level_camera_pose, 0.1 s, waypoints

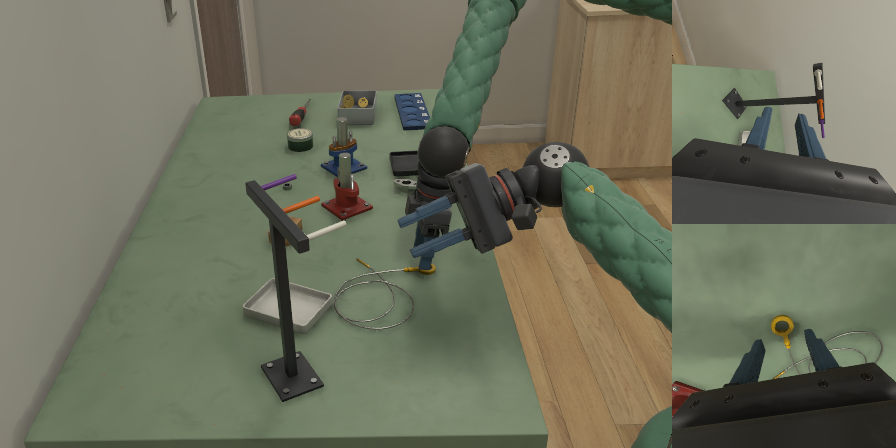R 128 737 1139, -16 99 -1, 5 0 -100, 56. L 81 515 842, -93 32 -16, -36 -87 35, 34. Camera 775, -2 50 86, 100 5 0
R532684535484599499505500400056 L520629460407532484464413535034

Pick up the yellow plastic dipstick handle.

R532690534484599499506500400056
